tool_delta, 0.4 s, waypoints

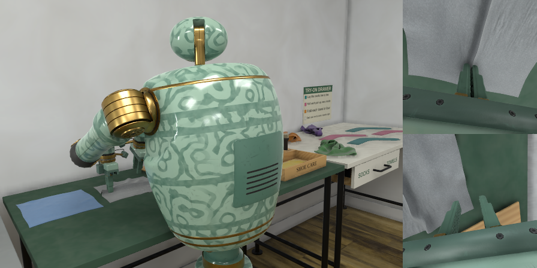R -312 414 1445, -23 94 26, -53 -34 77, 34. L -395 453 1279, 0 100 0, 59 0 -81, 2. Base. Camera 466, -1 18 98, 100 3 0

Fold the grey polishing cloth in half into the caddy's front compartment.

R499446479525499500512 L500500503500500500498 B500500500
